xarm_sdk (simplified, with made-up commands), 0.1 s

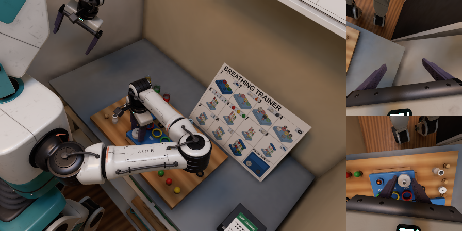R 380 -201 75, 0 0 -100, 43 90 0, 54. L 455 194 271, -12 44 -89, -30 84 45, 128. Base. Camera -121 -554 993, 57 25 -78, 55 -82 14
right.set_servo_cartesian([379.5, -200.8, 75.1, 179.7, 0.0, 154.2])
right.set_gripper_position(356)
left.set_servo_cartesian([454.5, 194.0, 271.4, 153.0, 1.8, -161.3])
left.set_gripper_position(850)
base.move(0.0, 0.0, 0.0)

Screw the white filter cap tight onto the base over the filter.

right.set_servo_cartesian([379.7, -200.4, 75.3, 180.0, 0.1, 181.8])
left.set_servo_cartesian([454.6, 194.0, 271.4, 153.0, 1.8, -161.3])
